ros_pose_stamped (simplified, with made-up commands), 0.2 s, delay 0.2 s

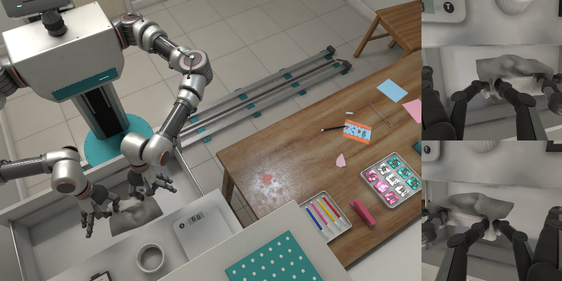R 642 -111 861, 28 18 -94, 17 -98 -14, 1, tips 0 -12 145, 23 100 132, 0 6 148, -23 99 132. L 648 9 858, 27 -19 -94, -15 -98 16, 2, tips 0 12 146, 23 -100 131, 0 -8 145, -23 -100 131. Base. Camera 1050 30 1857, -42 25 -87, 51 86 1
right_pose: {position: {x: 0.6418, y: -0.1114, z: 0.8608}, orientation: {x: -0.983, y: -0.073, z: -0.148, w: 0.082}}
right_gripper: {position: 0.0005}
right_thumb: {thumb_x: 0.0000, thumb_y: -0.0123, thumb_z: 0.1454}
right_index: {index_x: 0.0230, index_y: 0.0998, index_z: 0.1317}
right_middle: {middle_x: 0.0000, middle_y: 0.0059, middle_z: 0.1483}
right_ring: {ring_x: -0.0230, ring_y: 0.0989, ring_z: 0.1317}
left_pose: {position: {x: 0.6477, y: 0.0089, z: 0.8584}, orientation: {x: 0.983, y: -0.062, z: 0.145, w: 0.089}}
left_gripper: {position: 0.0024}
left_thumb: {thumb_x: 0.0000, thumb_y: 0.0120, thumb_z: 0.1456}
left_index: {index_x: 0.0230, index_y: -0.0997, index_z: 0.1311}
left_middle: {middle_x: 0.0000, middle_y: -0.0080, middle_z: 0.1448}
left_ring: {ring_x: -0.0230, ring_y: -0.1000, ring_z: 0.1312}
base: {forward: 0.0000, left: 0.0000, turn_left: 0.000}

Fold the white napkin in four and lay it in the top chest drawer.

right_pose: {position: {x: 0.6455, y: -0.1186, z: 0.8202}, orientation: {x: -0.981, y: -0.071, z: -0.160, w: 0.079}}
right_gripper: {position: 0.0001}
right_thumb: {thumb_x: 0.0000, thumb_y: -0.0078, thumb_z: 0.1437}
right_index: {index_x: 0.0230, index_y: 0.1023, index_z: 0.1293}
right_middle: {middle_x: 0.0000, middle_y: -0.0029, middle_z: 0.1440}
right_ring: {ring_x: -0.0230, ring_y: 0.0992, ring_z: 0.1323}
left_pose: {position: {x: 0.6520, y: 0.0022, z: 0.8188}, orientation: {x: 0.981, y: -0.064, z: 0.158, w: 0.089}}
left_gripper: {position: 0.0000}
left_thumb: {thumb_x: 0.0000, thumb_y: 0.0083, thumb_z: 0.1438}
left_index: {index_x: 0.0230, index_y: -0.1000, index_z: 0.1309}
left_middle: {middle_x: 0.0000, middle_y: -0.0012, middle_z: 0.1419}
left_ring: {ring_x: -0.0230, ring_y: -0.0994, ring_z: 0.1315}
base: {forward: 0.0000, left: 0.0001, turn_left: 0.000}
